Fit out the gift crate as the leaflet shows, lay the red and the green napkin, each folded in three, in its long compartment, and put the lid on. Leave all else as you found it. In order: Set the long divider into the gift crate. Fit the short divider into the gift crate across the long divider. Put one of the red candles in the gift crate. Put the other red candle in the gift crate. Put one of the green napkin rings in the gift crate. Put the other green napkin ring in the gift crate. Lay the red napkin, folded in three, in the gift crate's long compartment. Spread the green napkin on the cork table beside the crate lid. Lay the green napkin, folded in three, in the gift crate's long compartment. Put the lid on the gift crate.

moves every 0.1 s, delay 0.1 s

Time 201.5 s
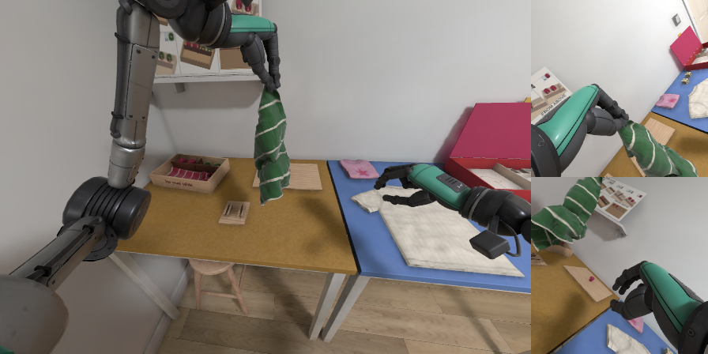C536 R569575331471577557465436569016t515531624i524562625m506562625r490540566l478539560e622562210 L504515350531587539446550432000t514460625i523454624m505451626r490457556l478458551e429555305 E514526

R501500500e483535502
R501500500500501500500e489522501
hold
hold
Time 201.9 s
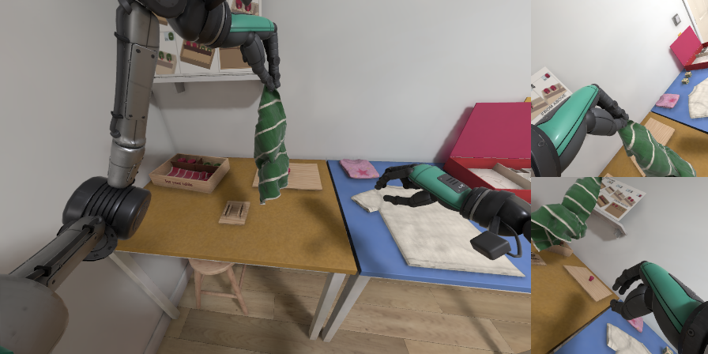C536 R569575331471577557466436569016t515531624i524562625m506562625r490540566l478539560e616575210 L504515350531587539446550432000t514460625i523454624m505451626r490457556l478458551e429555305 E514526

hold
R498500500499499502500t500494500i500506500m500506500 L501500499501503500500
R496500500497499505500t500491500i500509500m500509500 L501499498501506499500
R494500500495499508500 L502499496501511499500
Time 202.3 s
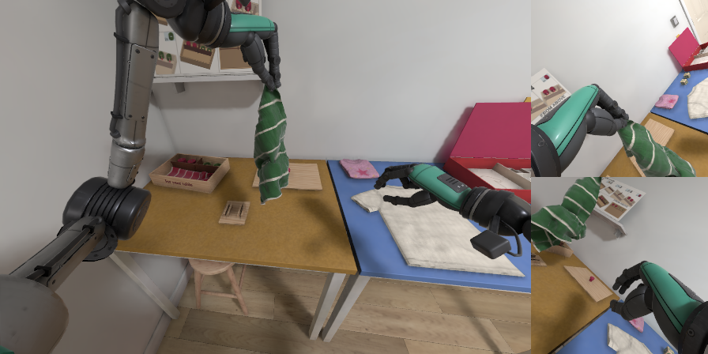C536 R569575331470577556467436569021t515529624i524565625m506565625r490540566l478539560e615575211 L504515349532586539444551434000t514460625i523454624m505451626r490457556l478458551e429555305 E514526

R492500500493498511500 L504499495502516499500
R490501500491498514500 L505499494502519498500
R489501500489498516500 L505498494502520498500
R489502500488497517500 L505498494502521498500
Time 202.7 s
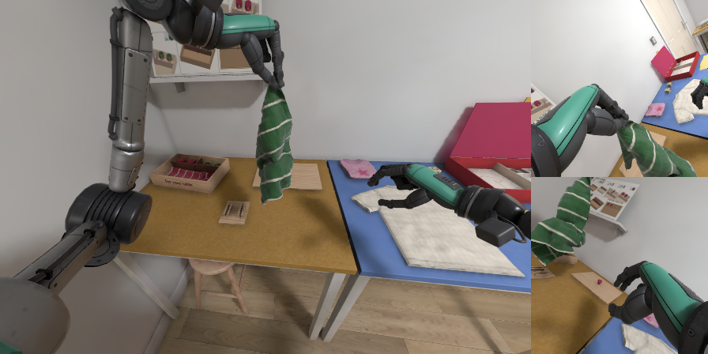C536 R565575331455576547476439576033t515523624i524571625m506571625r490540566l478539560e614577213 L506514347542585532432553449000t514460625i523454624m505451626r490457556l478458551e429558304 E514526

R489501500488497517500 L506499493503521497500
R489501500488498518500 L506499494503521497500
R489502500488498518500 L505498494502521498500
R490503500489497518500 L505498494502521498500
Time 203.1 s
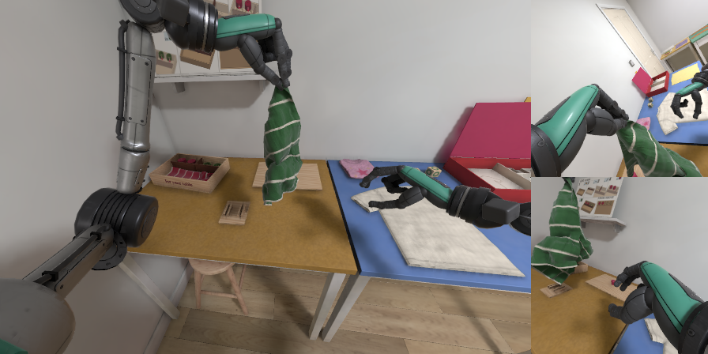C536 R559576330435569532488449585034t515523624i524571625m506571625r490540566l478539560e612580216 L509514344553582521422557473000t514460625i523455624m505451626r490457556l478458551e431560304 E514526

R490502500489497517500 L506499494503521498500
R490502500488497517500 L506498494503521498500
R490502500488498517500 L505498494502521498500
R490503500488498517500 L506498495502521498500
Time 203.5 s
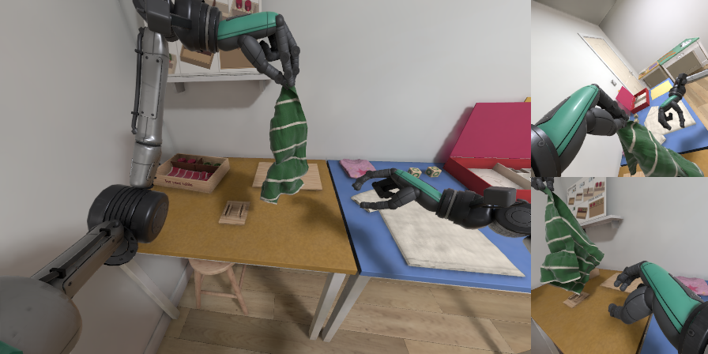C536 R554576330419555519496462593034t515522624i524571625m506571625r490540566l478539560e609584219 L511513341559580507419559500000t514460625i523455624m505451626r490457556l478458551e436559305 E514526

R490504500488497518500 L507498495502520498500
R490504500489497518500 L507498494502520498500
R489504499489498517500 L506499494502519498500
R489503500488498517500 L504499496502515498500
